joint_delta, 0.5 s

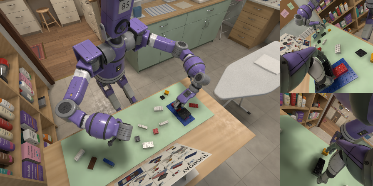R joints 96 59 -82 91 107 -109 -133, 387 -310 931, 0 0 -100, -98 21 0, 88, tips 15 -5 124, 24 98 125, 6 98 125, -10 40 66. L joints 99 33 -78 68 113 -77 -74, 546 104 949, 0 0 -100, 22 98 0, 58, tips 15 -12 125, 24 -85 125, 6 -84 125, -10 -43 56. Torso joints 452. Base. Camera 733 -429 1729, -45 42 -79, 71 71 -3

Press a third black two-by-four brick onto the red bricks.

R500500500499500500500501t500500500i500500500m500500500r500500499 L496489500478499492480485t501471494i499513499m500517497r500500500
